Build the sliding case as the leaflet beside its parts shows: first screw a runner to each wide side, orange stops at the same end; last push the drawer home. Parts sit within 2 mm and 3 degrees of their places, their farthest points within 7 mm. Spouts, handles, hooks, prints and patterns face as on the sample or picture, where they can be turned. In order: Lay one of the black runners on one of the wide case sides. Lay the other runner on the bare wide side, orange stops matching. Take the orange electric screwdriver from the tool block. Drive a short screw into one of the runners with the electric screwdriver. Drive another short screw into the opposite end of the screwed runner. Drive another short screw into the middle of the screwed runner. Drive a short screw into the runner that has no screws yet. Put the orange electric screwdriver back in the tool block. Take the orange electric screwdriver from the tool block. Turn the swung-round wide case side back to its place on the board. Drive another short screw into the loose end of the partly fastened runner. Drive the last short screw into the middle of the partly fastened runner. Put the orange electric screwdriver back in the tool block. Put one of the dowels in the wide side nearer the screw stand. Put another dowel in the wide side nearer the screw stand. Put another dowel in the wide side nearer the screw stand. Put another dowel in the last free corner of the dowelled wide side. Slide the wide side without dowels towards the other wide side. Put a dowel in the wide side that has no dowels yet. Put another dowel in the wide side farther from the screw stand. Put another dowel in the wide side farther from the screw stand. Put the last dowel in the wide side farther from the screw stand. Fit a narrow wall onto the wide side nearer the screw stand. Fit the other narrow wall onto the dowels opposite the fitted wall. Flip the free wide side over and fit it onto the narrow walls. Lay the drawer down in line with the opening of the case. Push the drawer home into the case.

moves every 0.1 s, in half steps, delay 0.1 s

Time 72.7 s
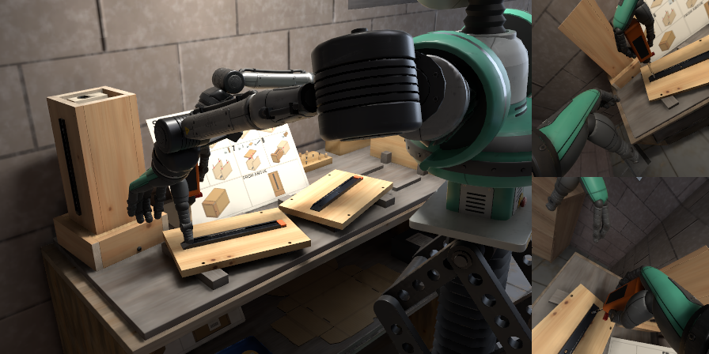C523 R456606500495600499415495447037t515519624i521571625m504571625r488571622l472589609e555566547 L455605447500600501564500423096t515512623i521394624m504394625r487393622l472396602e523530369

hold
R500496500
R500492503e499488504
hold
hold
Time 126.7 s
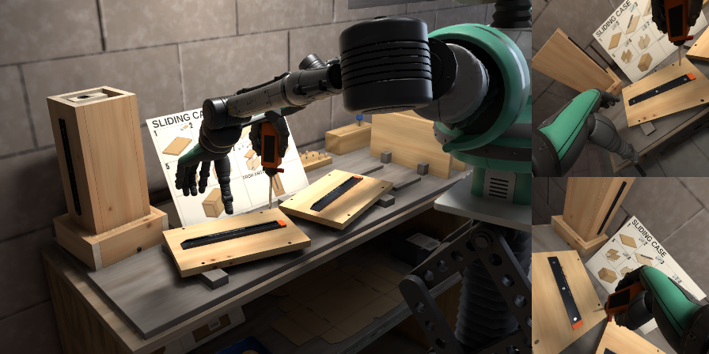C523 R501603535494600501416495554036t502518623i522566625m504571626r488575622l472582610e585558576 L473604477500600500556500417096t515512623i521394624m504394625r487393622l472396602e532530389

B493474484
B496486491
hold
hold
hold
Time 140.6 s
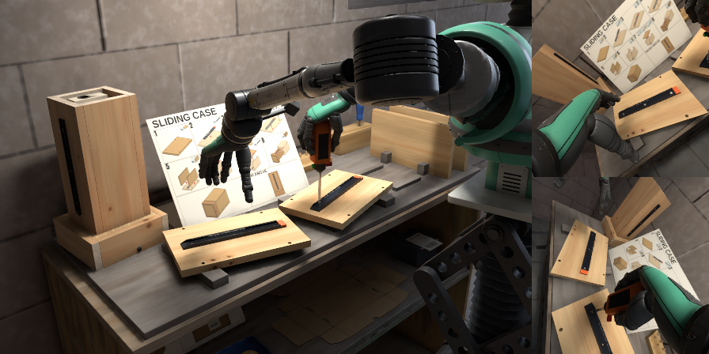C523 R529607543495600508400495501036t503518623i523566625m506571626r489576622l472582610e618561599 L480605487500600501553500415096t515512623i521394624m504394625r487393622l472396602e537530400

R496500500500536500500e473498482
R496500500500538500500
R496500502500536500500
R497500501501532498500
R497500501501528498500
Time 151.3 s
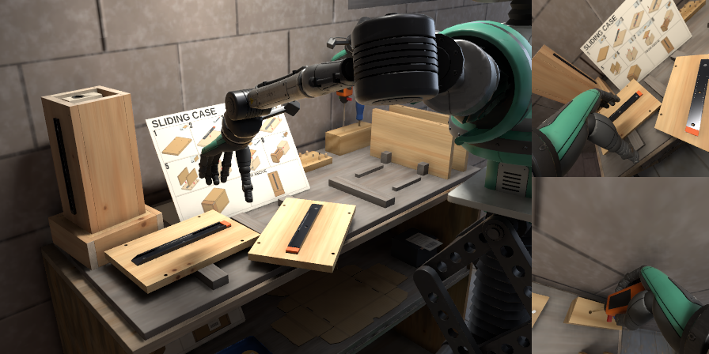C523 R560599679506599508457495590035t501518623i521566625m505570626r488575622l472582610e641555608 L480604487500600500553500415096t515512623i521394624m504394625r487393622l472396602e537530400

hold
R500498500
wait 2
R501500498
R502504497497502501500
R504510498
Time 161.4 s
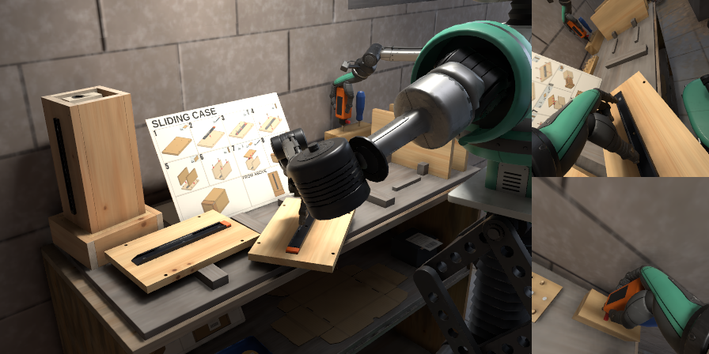C523 R562617679496600505441494580037t515519624i521571625m504571626r487571622l472567609e647564608 L520636524499600500469500405072t515512623i515394624m506456574r490460567l478461559e521574419

hold
L501508498
L501518498
L499524497502500501500
L499522497
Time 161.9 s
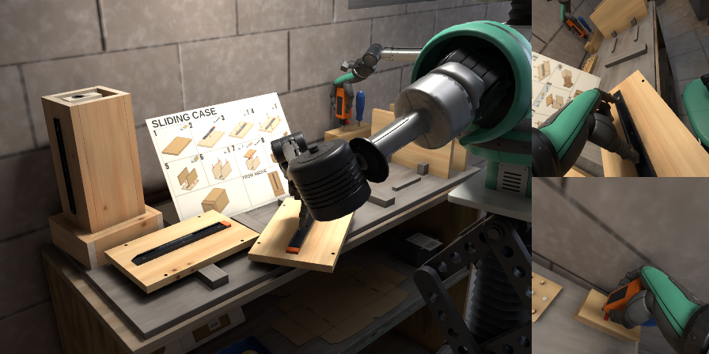C523 R562617679496600505441493580037t515519624i521571625m504571626r487571622l472567609e647564608 L520638524499600501469500405072t515512623i515394624m506456574r490460567l478461559e521574419

Rt498520496m501494498r500498500 L499520497
L501516498
hold
hold
L500500500
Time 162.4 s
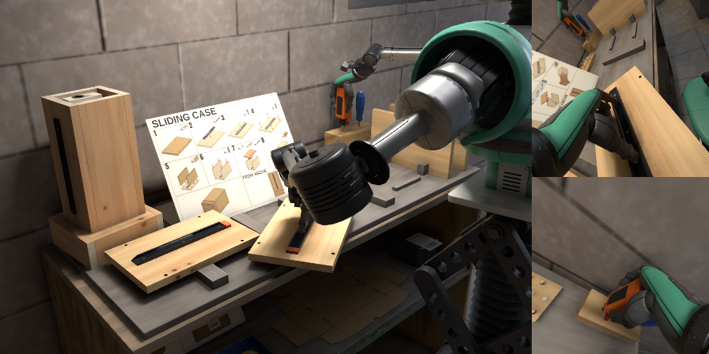C523 R562617679496600505441493580037t514519624i521571625m505571625r487572622l472567609e647564608 L520642523499600501469501405072t515512623i515394624m506456574r490460567l478461559e522576419

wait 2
L500504500
L502506501
L507506511501498498500
L515504522501494498500
Rt500520496i500490498r500496499 L520504533500492500500
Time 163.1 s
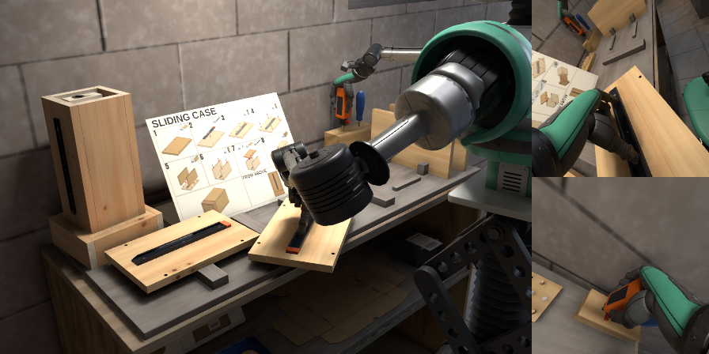C523 R562617679496600506441493580037t514519624i521571625m505571625r487572622l472567609e647564608 L520643524499600501469501405074t515514622i515395624m506456574r490460567l478461559e522577420

L525504537500492500500t501496502
L530504540500490500500t503495502
L530504540500490500500t503495502
L529504542500490500500t503494502i500499500
L527504541500490500500t503494502e499526534
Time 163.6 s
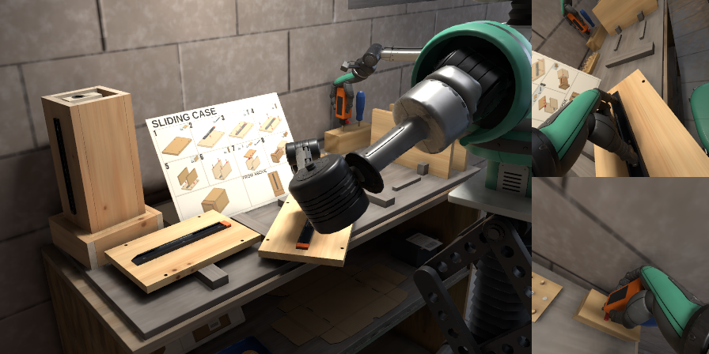C523 R562617679496600506441493580037t514519624i521571625m505571625r487572622l472567609e647564608 L526643533499600501477501403075t514515622i515395624m506456574r490460567l478461559e522583426

L525504540501490498500
L525504537501490498500t502494502
L523504532500492500500t502493503
Rt501520496 L518504524500494500500
L510504515
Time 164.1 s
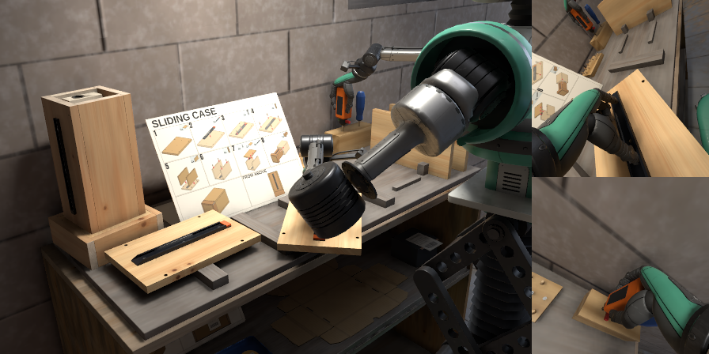C523 R562617679496600506441493580037t514519624i521571625m505571625r487572622l472567609e648564608 L532643543499600501485501401074t515514622i515395624m506456574r490460567l478461559e522590434

hold
Lt502494502i501498499
hold
hold
hold
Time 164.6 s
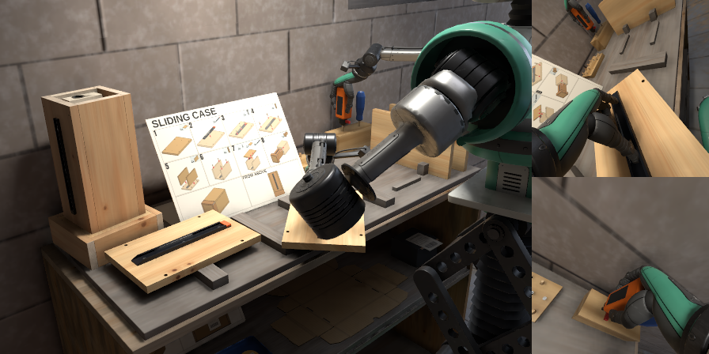C523 R562617679497600506441493580037t515519625i521571625m505571625r487572622l472567609e648564608 L533643545499600501486501401071t516512623i515396624m506456574r490460567l478461559e522591436

Li501497499
L501504498500496500500
L500504500500488500500t502495501
L498504503500478500500t503497500
L497504505501472498500t501498500i499498499
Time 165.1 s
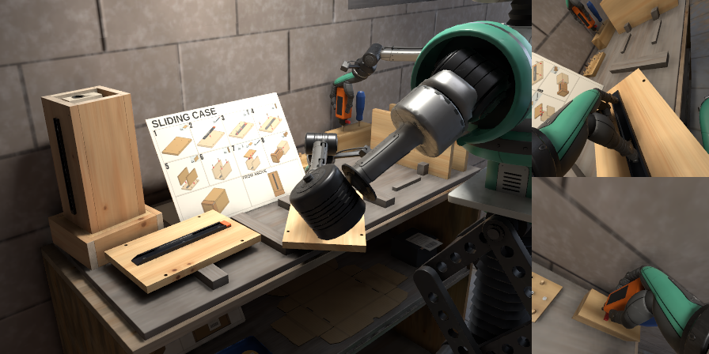C523 R562617679497600506441493580037t515519625i521571625m505571625r487571622l472567609e647564608 L533643545499600501490501401071t515511623i516394624m506456574r490460567l478461559e523591436

L495504504501470498500t500500499
L496504502500468500500t501502499i498498499
L494504503500468500500t503502500
L495504501500468500500t504502500i498498499
L495502501500468500500t504501500
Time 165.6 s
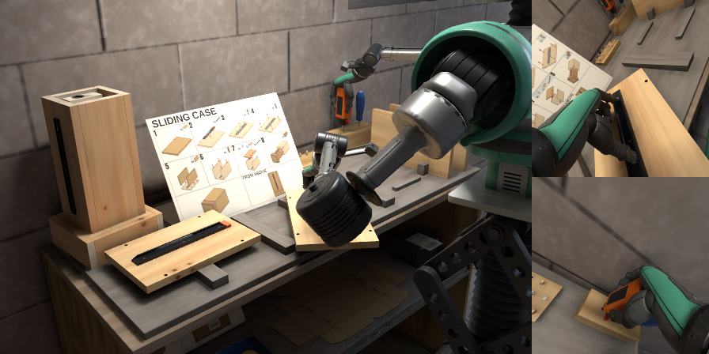C523 R562617679497600506441493580037t515519625i521571625m505571625r487571622l472567609e647564608 L532643546500600501515501401073t514513621i516394624m506456574r490460567l478461559e525595436

L497504501500468500500t501500500
L496504502500468500500t503500500
L496502502498468499500t502499500
L496502500498468499500t505499500
L494504499500468500500t503498500e511514513
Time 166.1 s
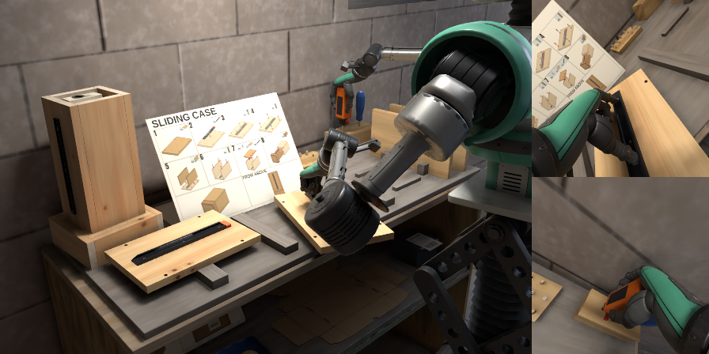C523 R562617679497600506441493580037t515519625i521571625m505571625r487571622l472567609e647564608 L531643546500600501541500409074t515514621i515394623m506456574r490460567l478461559e529600438

L492504498499468502500t498498500
L494502499499468502500t502499501
L492502498498468499500t503499501i499500500
L492502498498468499500t503498501
L492504498500468500500t503498501
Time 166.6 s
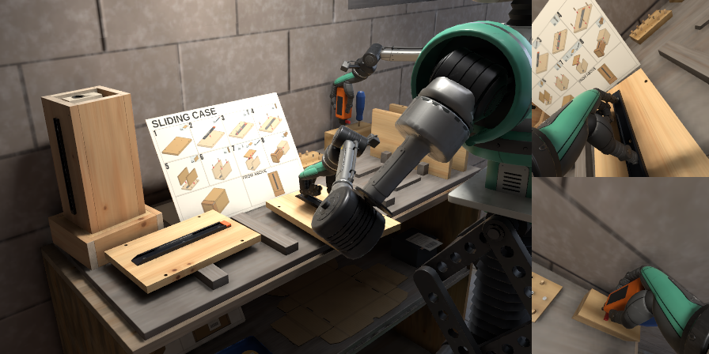C523 R562617679497600506441493580037t515519625i521571625m505571625r487571622l472567609e647564608 L529643546500600500564500424073t515513622i515393623m506456574r490460567l478461559e532604442

L494504499500468500500i499501500
L492504498500468500500t503498501
L495504497498468499500t502498501
L495504497498468499500t503498500
L494504499500468500500t503497501
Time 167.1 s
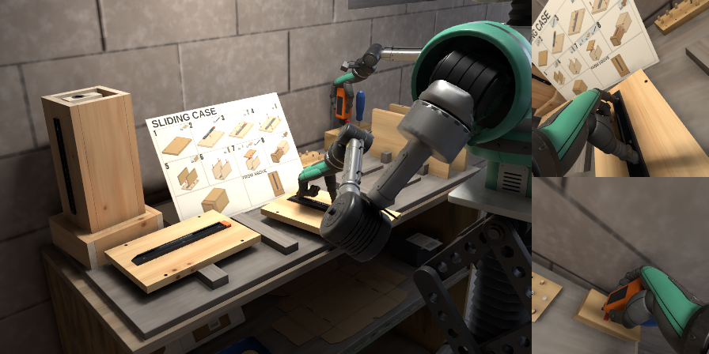C523 R562617679497600506441493580037t515519625i521571625m505571625r487571622l472567609e647564608 L528644545500600500583500444073t515513622i515393623m506456574r490460567l478461559e536608446

L494504499500468500500t502497501i500502501
L496502500500468500500t503497501e512510528
L493504500500468500500t503497501
L493504500497468501500t505498501i499503501
L496504500498468499500t501497501
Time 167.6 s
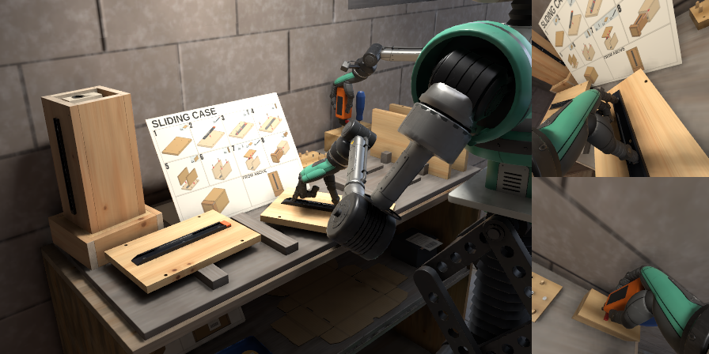C523 R562617679496600506441493580037t515519625i521571625m505571625r487571622l472567609e647564608 L526644545500600500595500468073t516512622i515393623m506456574r490460567l478461559e540611452

L496504500500468500500t504498501
L496504500500472500500t503497501
L497504501498476499500t498497501i499502501
L498504499498484499500t504497501
Lt504498501
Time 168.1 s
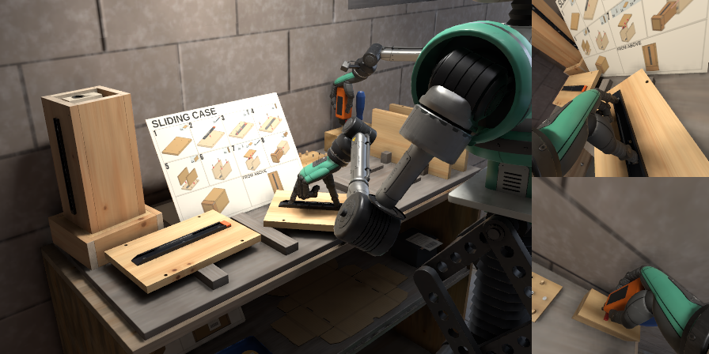C523 R562617679496600506441493580037t515519625i521571625m505571625r487571622l472567609e647564608 L526644545501600500600499491072t513512622i516394624m506456574r490460567l478461559e544613459

L498504499500496500500t507498501i498502500
L500504500i498501500
Lt501497501i498501500
Lt504497501i498500500
hold
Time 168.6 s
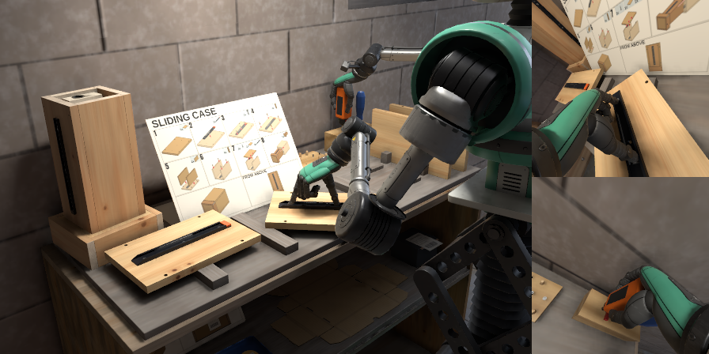C523 R562617679497600506441493580037t515519625i521571625m505571625r487571622l472567609e647564608 L526643545500600500600500494072t514513622i515396624m506456574r490460567l478461559e544614460

Lt501496501i499500500
Lt504497501
hold
L499502497t500497501
L501498498502500501500t504497501
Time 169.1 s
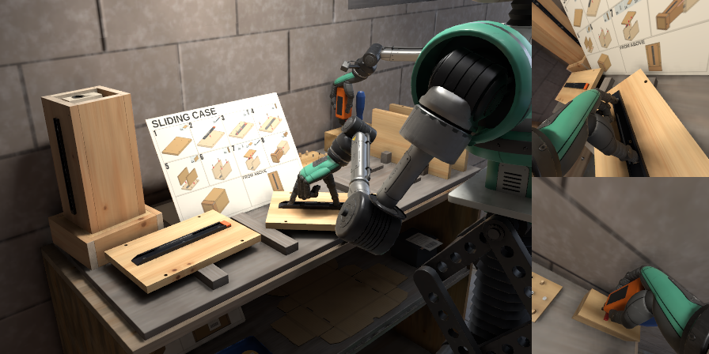C523 R562617679496600506441493580037t515519625i521571625m505571625r487571622l472567609e647564608 L526644545501600500600499494072t515512622i514394624m506456574r490460567l478461559e544614460

L501494498t503497501i500501500
L500488500t500498501
L498484499t502499501
L500480500t502501500i500497499
L500484500500514500500t502502500
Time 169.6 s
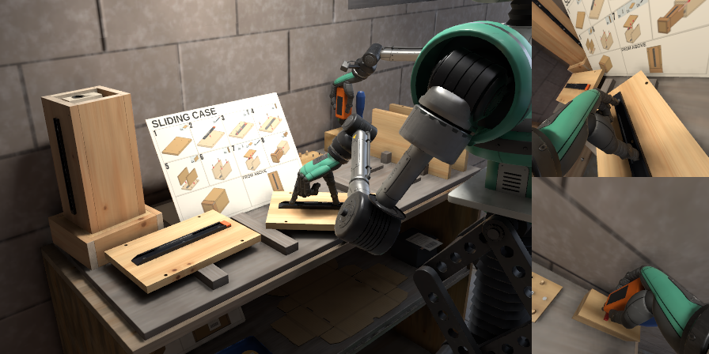C523 R562617679497600506441494580037t515519625i521571625m505571625r487571622l472567609e647564608 L526642545500600501600500494067t516510623i515399625m506456574r490460567l478461559e544613460

L502490501500532500500t498502500
L501494498499548502500i501497499e468482456
Re501492503 L501494498500560500500t498501500
L501494498500568500500
L503496499500572500500
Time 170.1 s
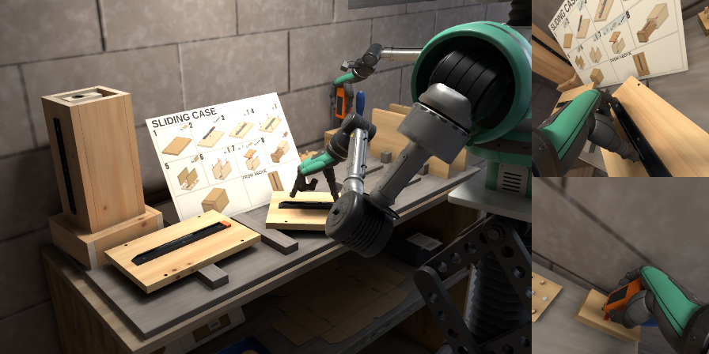C523 R562617679497600505441494580037t515519625i521571625m505571625r487571622l472567609e648564608 L526639545500600500593500464070t515512623i515397625m506456574r490460567l478461559e538610452

L503494499500572500500
L503494499500572500500
L501494498500570500500
Rt502520496m499494498r501496499 L501494498500570500500
L500494500501570498500
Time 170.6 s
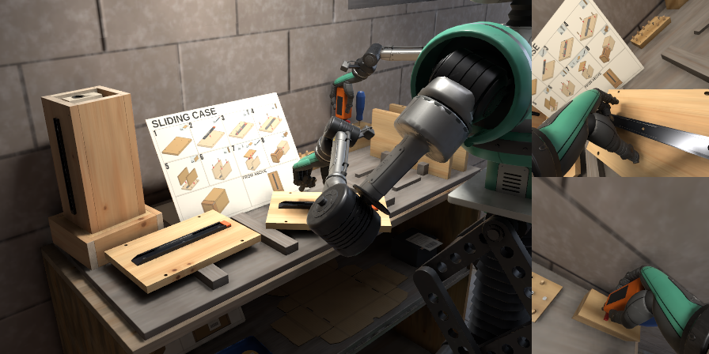C523 R562617679497600506441494580037t515519625i521571625m505571625r487571622l472567609e648563608 L526637545499600500553501415071t515512623i516397625m506456574r490460567l478461559e529601439

L500494500501572498500
L500496500500572500500
L500496500500570500500
L500498500501570498500
L498500499501570498500
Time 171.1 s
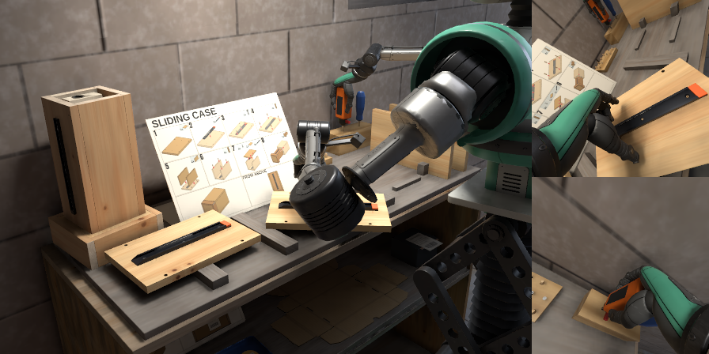C523 R562617679497600506441494580037t516519625i521571625m503571625r487571622l472567609e648563608 L526636546499600501491500400071t515512623i516397625m506456574r490460567l478461559e522591437

Rt500520496 L497502501500570500500
L500502500500572500500
L502502501500572500500
L502502501500572500500
L502502501500572500500
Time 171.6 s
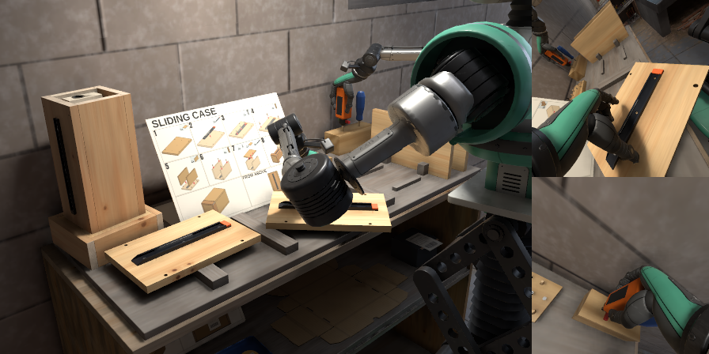C523 R562617679497600506441494580037t516519625i521571625m503571625r487571622l472567609e648563608 L526636546500600502433501425071t515512623i516397625m506456574r490460567l478461559e519590446

L500502500500570500500
L500502500501568503500
Rt499520496 L501504498501566503500
L500502500499558502500
L500502500500550500500
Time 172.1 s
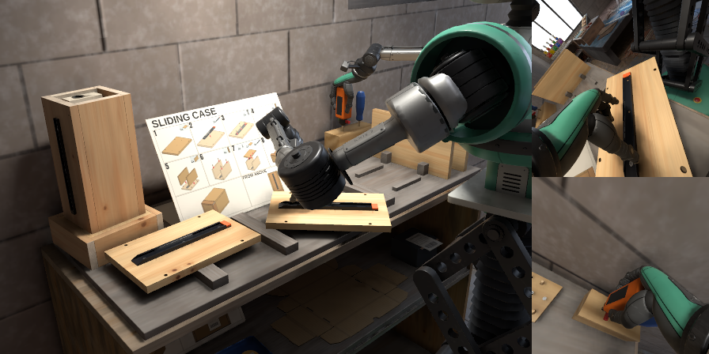C523 R562617679497600506441494580037t516519625i521571625m503571625r487571622l472567609e648563608 L527637546500600502402501479071t515512623i516397625m506456574r490460567l478461559e518589462

L500500500500538500500
L501502498500530500500
L500500500499518502500
hold
hold
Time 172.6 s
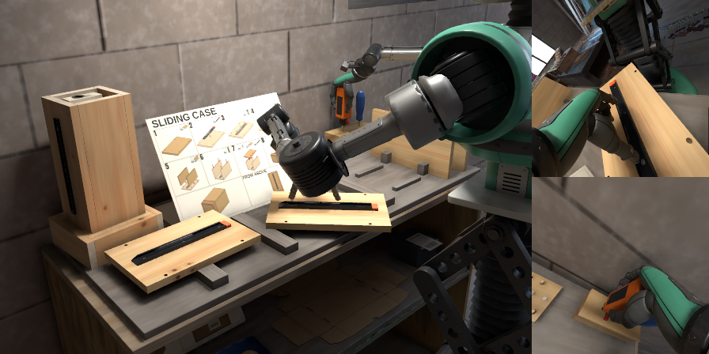C523 R562617679497600505441494580037t515519625i521571625m503571625r487571622l472567609e648563608 L527637546501600502401501512071t515512623i516397625m506456574r490460567l478461559e519588470

L500500500500500500500
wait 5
Rt498520496m501494498
hold
hold
hold
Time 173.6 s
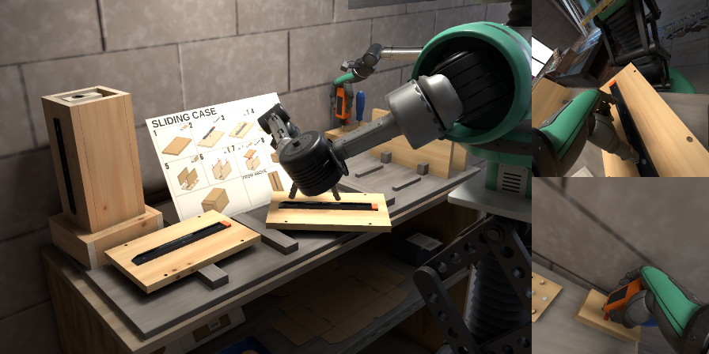C523 R562617679497600505441494580037t515519625i521571625m504571625r487571622l472567609e648563608 L527637546501600502401501512071t515512623i516397625m506456574r490460567l478461559e519588471

hold
hold
hold
hold
hold
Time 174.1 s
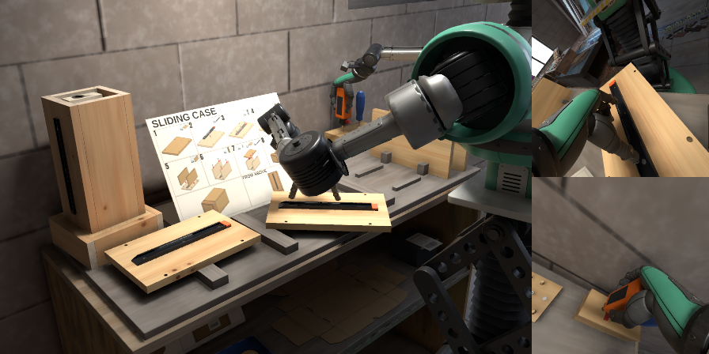C523 R562617679496600505441494580037t515519625i521571625m504571625r487571622l472567609e648563608 L527637546501600502401501512071t515512623i516397625m506456574r490460567l478461559e519588471

hold
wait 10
Rt500520495r500497499
hold
L501502498499498497500
L503510499498496496500
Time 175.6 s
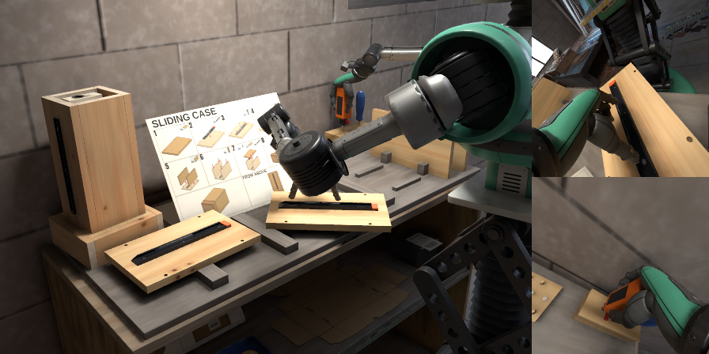C523 R562617679496600505441494580037t515519624i521571625m504571625r487571622l472567609e648563608 L527637546501600502401501512071t515512623i516397625m506456574r490460567l478461559e519588471

L502518501499496495500
L502522501
L502520501499498497500
L503516499
L500510500500496500500
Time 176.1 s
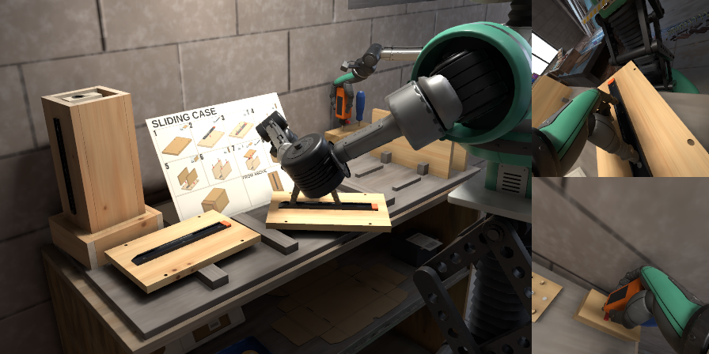C523 R562617679496600505441494580037t515519624i521571625m504571625r487571622l472567609e648563608 L528641546504600501401504510071t515512623i516397625m506456574r490460567l478461559e520589471

L500508500500490500500
L499506502500482500500t500498501
L501506503500476500500i499497499e497500482
L501506505499474497500i498497499
L501506505499472497500t504498501i497496498
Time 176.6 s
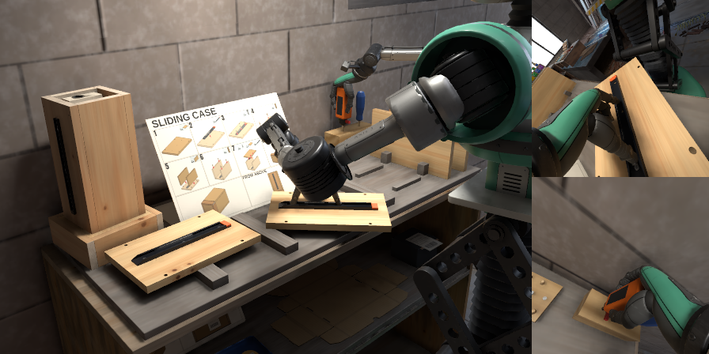C523 R562617679496600506441493580037t515519624i521571625m504571625r487572622l472567609e648563608 L528642547503600501400503501072t513513622i518397625m506456574r490460567l478461559e520590469

L506506510501470498500t505498501i496497498
L508506514501470498500t507497501
L511506518499470497500i496496498
L511506520499470497500t507496502i496495498
L514506524501470498500t507496502
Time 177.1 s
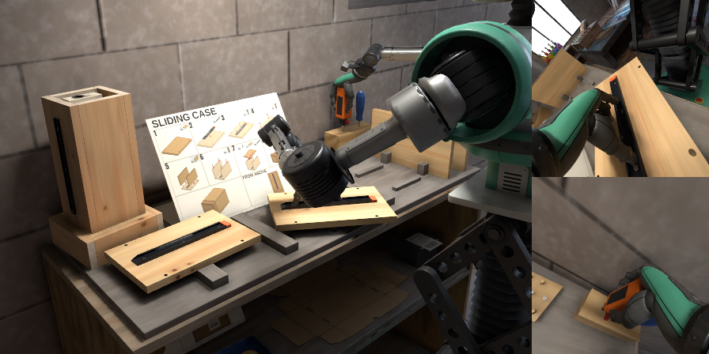C523 R562617679496600506441493580037t515519624i521571625m504571625r487572622l472567609e648563608 L529642550503600502403503475073t512514622i516397625m506456574r490460567l478461559e520591465

L516506525501468498500t507496502i497496498
L516506525501470498500i498497498
L517506523500470496500t505495502i498498499
L518504524502470497500t504494502
L519504523502470497500
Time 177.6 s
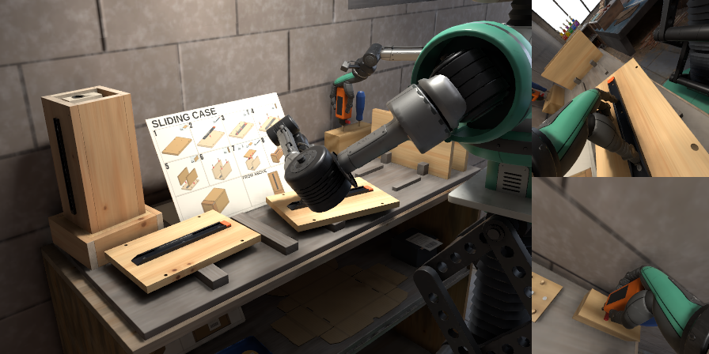C523 R562617679496600506441493580037t515519624i521571625m504571625r487572622l472567609e648563608 L532642556502600502411503454075t517515622i514393623m506456574r490460567l478461559e521593464

L521504524501470498500t503492503i499500500
L522506522501472498500i500501500
L520504521502474497500t502491503
L516504516502478497500t502490503i500501500
L512504511502484497500t502490503
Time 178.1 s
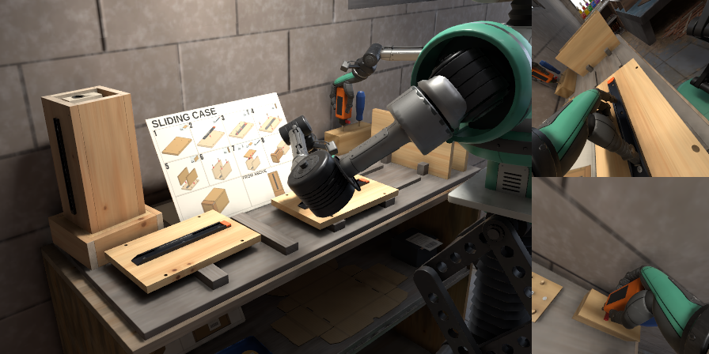C523 R562617679497600506441493580037t515519624i521571625m504571625r487572622l472567609e648563608 L537643562501600502425503434076t517515622i514393623m506456574r490460567l478461559e523595464

Lt502490503i500501501
L503506502t502490503
Li500502501
Lt502490503
Lt502489503i500502500
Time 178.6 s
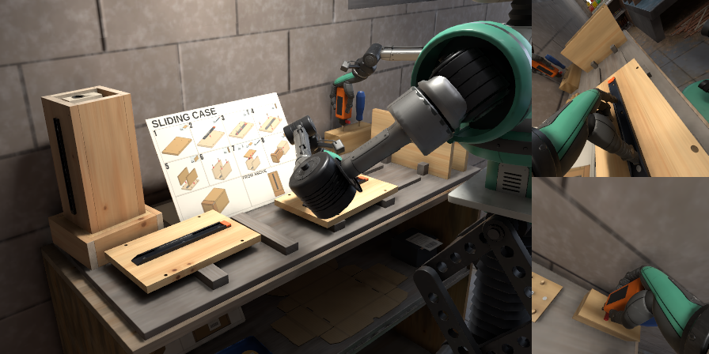C523 R562617679496600506441493580037t515519624i521571625m504571625r487572622l472567609e648563608 L539642564502600502431503428074t516514623i515393623m506456574r490460567l478461559e523596464

hold
Li500501500
L503506499
Li500501500
Li500502501
